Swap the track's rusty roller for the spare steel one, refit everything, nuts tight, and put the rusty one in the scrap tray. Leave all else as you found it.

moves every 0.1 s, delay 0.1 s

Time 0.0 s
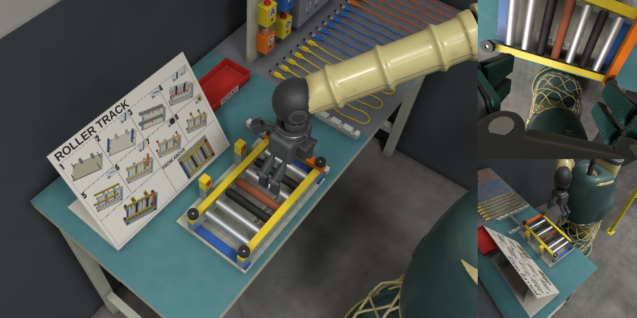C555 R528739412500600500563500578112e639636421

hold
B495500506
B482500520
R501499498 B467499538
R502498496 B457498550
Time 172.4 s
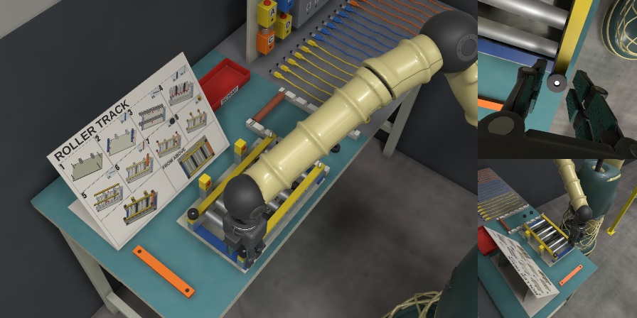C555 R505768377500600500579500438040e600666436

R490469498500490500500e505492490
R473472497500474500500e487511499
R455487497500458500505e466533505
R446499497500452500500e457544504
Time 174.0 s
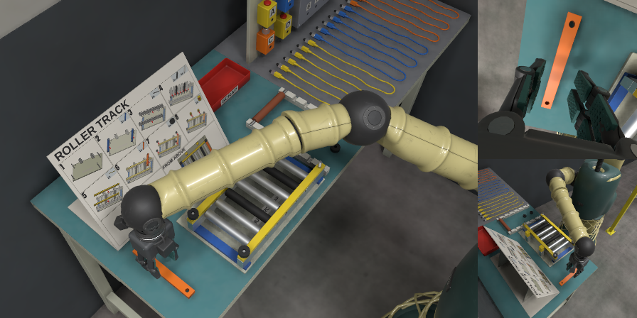C555 R457771373500600500563500578044e566707425

hold
hold
R501514500500500500491
R501528500500500500490e496510507
R500531500e495513507
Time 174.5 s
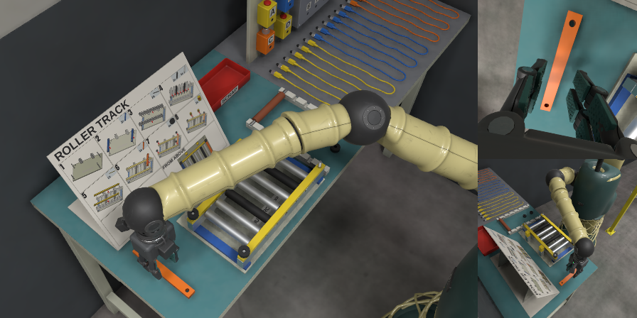C555 R457777373500600500563500578034e565710426

R500525500
R501515499
R500508500
hold
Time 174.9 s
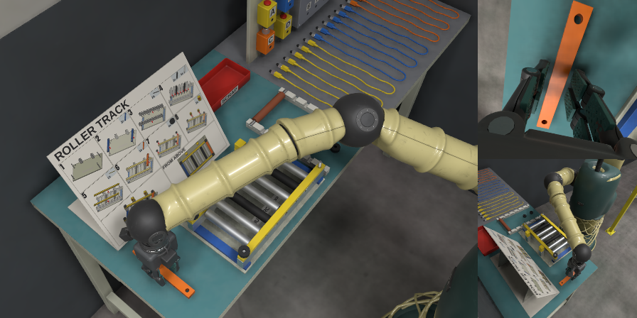C555 R457785372500600500563500578034e564712427

hold
R500500500500499500477
hold
R500500500500500500500
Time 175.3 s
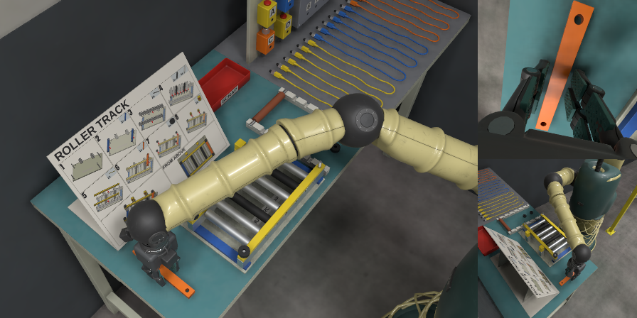C555 R457785373500600500562500579034e564713427

hold
hold
hold
hold
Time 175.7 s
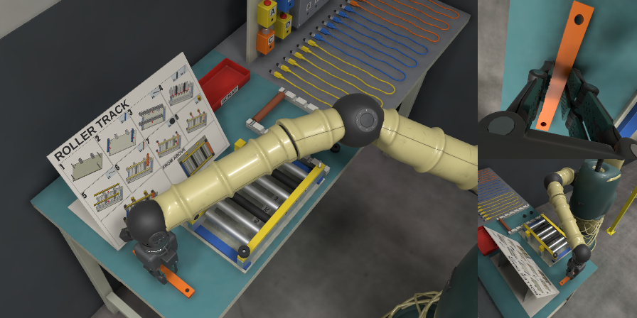C555 R457785373500600500562500578021e564713427

hold
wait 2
R501483500
R501467500
R501455499e505486494
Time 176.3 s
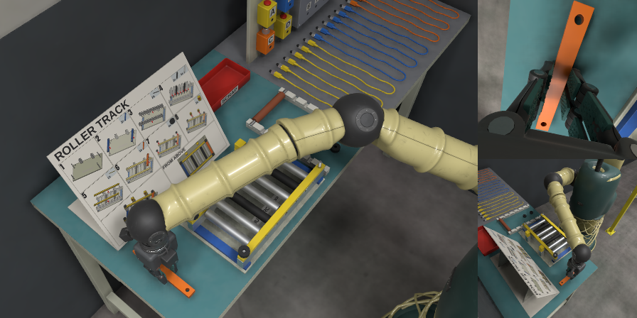C555 R457781373500600500562500578021e565709426

R501454500e505486494
R505457506e509482500
R513461512e513478511
R525474523e520476530
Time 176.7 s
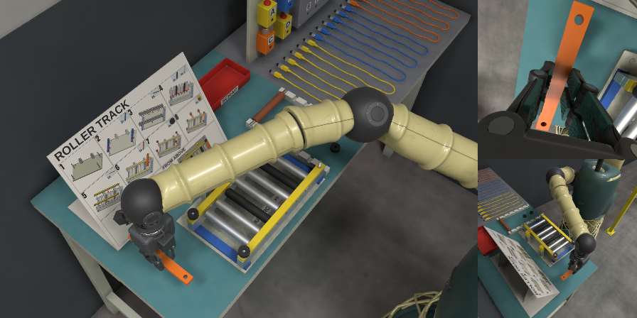C555 R459762374500600500562500578021e569702427

R533489532e526475544
R538498536e529478549
R539499536e530482548
R539500536e531485545
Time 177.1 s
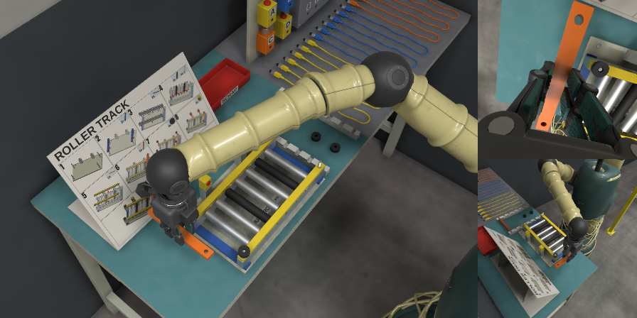C555 R473757388499600500562500578021e582691447

R538500537e532486542
R538500537e533488540
R538499536e534490539
R538500536e535492537
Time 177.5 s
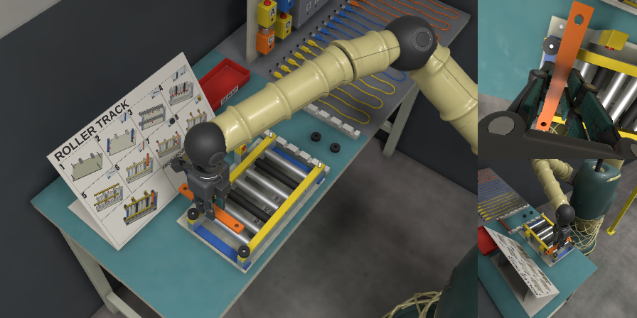C555 R490757404499600500562501578021e596686465

R539500536e536493536
R539500537e537495535
R538500537e538497534
R538501536e538499532
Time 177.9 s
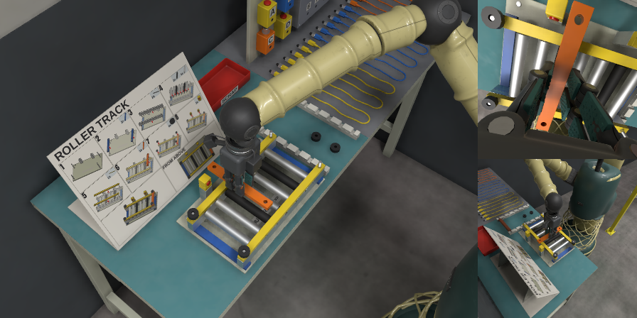C555 R506757420499600500562501578021e613683481

R538500536e539500531
R539500536e540501530
R538500536e541503529
R538500536e542505527
